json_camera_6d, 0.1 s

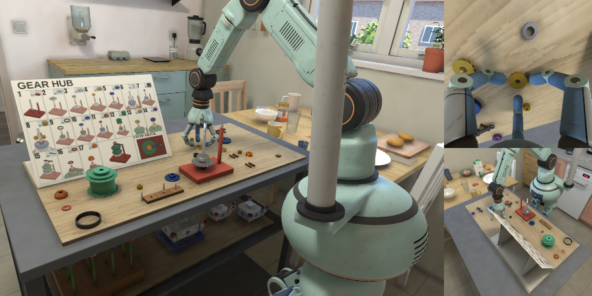R -89 -13 1152, -9 92 39, -93 -22 29, 43, tips 0 -30 132, 25 15 133, -26 15 133. Base. Camera 466, 8 -92 -39
{"arm": {"position": [-0.089, -0.013, 1.152], "rotation": [-0.349, 0.339, -0.874, -0.933, -0.215, 0.289], "gripper": 0.043, "thumb": [0.000, -0.030, 0.132], "index": [0.025, 0.015, 0.133], "middle": [-0.026, 0.015, 0.133]}, "base": [0.000, 0.000, 0.000]}

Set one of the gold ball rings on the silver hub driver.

{"arm": {"position": [-0.090, -0.001, 1.157], "rotation": [-0.349, 0.339, -0.873, -0.933, -0.217, 0.289], "gripper": 0.043, "thumb": [0.000, -0.029, 0.132], "index": [0.025, 0.015, 0.133], "middle": [-0.026, 0.015, 0.133]}, "base": [0.000, 0.000, 0.000]}
